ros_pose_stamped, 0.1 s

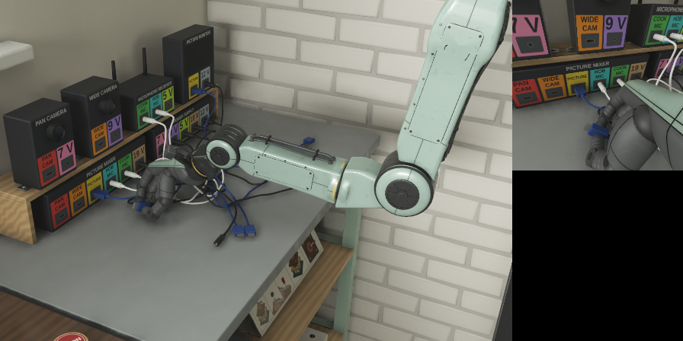R 663 80 9, 33 44 -84, 80 -60 0, 0, tips 22 42 129, 25 67 131, 8 52 83, -13 48 73. Base. Camera -47 1004 707, 39 -80 -46, -90 -45 2
pose: {position: {x: 0.6632, y: 0.0804, z: 0.0085}, orientation: {x: -0.857, y: -0.428, z: -0.256, w: 0.128}}
gripper: {position: 0.0000}
thumb: {thumb_x: 0.0218, thumb_y: 0.0415, thumb_z: 0.1285}
index: {index_x: 0.0248, index_y: 0.0670, index_z: 0.1306}
middle: {middle_x: 0.0080, middle_y: 0.0519, middle_z: 0.0827}
ring: {ring_x: -0.0132, ring_y: 0.0481, ring_z: 0.0735}
base: {forward: 0.0000, left: 0.0000, turn_left: 0.000}

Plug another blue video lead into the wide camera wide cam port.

pose: {position: {x: 0.6610, y: 0.1025, z: 0.0110}, orientation: {x: -0.824, y: -0.486, z: -0.253, w: 0.148}}
thumb: {thumb_x: 0.0223, thumb_y: 0.0457, thumb_z: 0.1270}
index: {index_x: 0.0257, index_y: 0.0621, index_z: 0.1285}
middle: {middle_x: 0.0080, middle_y: 0.0521, middle_z: 0.0800}
ring: {ring_x: -0.0131, ring_y: 0.0486, ring_z: 0.0715}
